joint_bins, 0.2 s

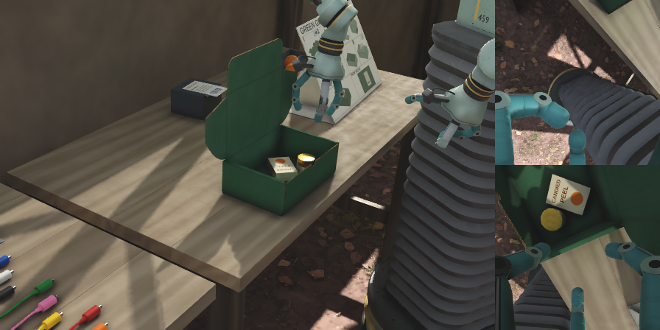R joints 82 33 -92 104 -136 97 -22, 519 -129 925, 16 2 -99, -42 -90 -9, 75, tips 0 -46 146, 40 23 147, -39 23 146. L joints 86 58 -100 131 -116 68 -25, 385 160 952, 7 -40 -91, 16 -90 41, 84, tips 0 112 126, 16 -9 108, -16 -10 108. Torso joints 408. Base. Camera 1333 1067 1539, -41 -78 -48, -89 44 5

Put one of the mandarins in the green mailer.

127 148 130 162 119 139 163 136 128 128 128 128 128 128 128 128 128 128 128 128 128 128 128 128 151 128 128 128 128 128 128 128 128 128 128 128 128 128
